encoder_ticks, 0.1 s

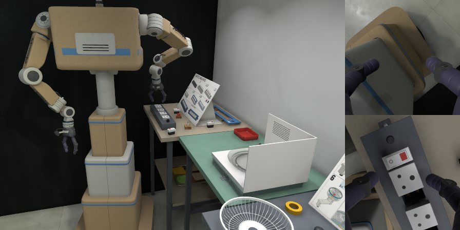R joints 59 43 -103 104 -52 -44 -119, 336 -281 959, 27 -4 -96, -17 -99 -1, 58, tips 0 -38 146, 0 37 147. L joints -30 18 -42 73 -1 -46 -77, -55 225 757, -18 -2 -98, 53 84 -11, 58, tips 0 38 146, 0 -37 147. Torso joints 754. Base. Camera -1364 -357 1454, 94 -2 -34, -1 -100 1
2724,2535,876,3237,1461,1551,690,58,0,-38,146,0,37,147,1711,2258,1576,2882,2032,1528,1172,58,0,38,146,0,-37,147,754,0,0,2048

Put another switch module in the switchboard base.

2715,2527,905,3250,1363,1563,859,58,0,-38,146,0,37,147,1710,2258,1575,2882,2032,1528,1172,59,0,38,146,0,-38,147,754,0,0,2048
